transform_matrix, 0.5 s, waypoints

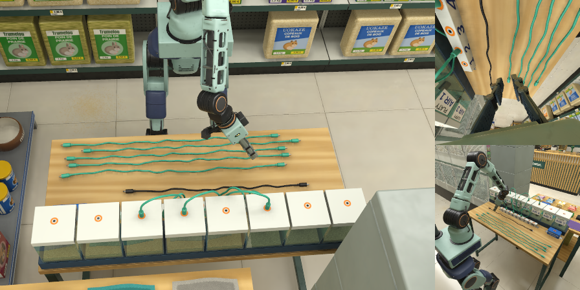R 513 182 914, 5 49 -87, -92 -31 -22, 24. Camera 1407 -89 2280, -56 10 -82, 9 99 6
matrix: 0.378 -0.925 0.045 0.513 -0.816 -0.310 0.489 0.182 -0.438 -0.221 -0.871 0.914; gripper: 0.024

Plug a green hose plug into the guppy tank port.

matrix: 0.005 -1.000 -0.009 0.508 -0.708 -0.009 0.706 0.267 -0.706 0.003 -0.709 0.847
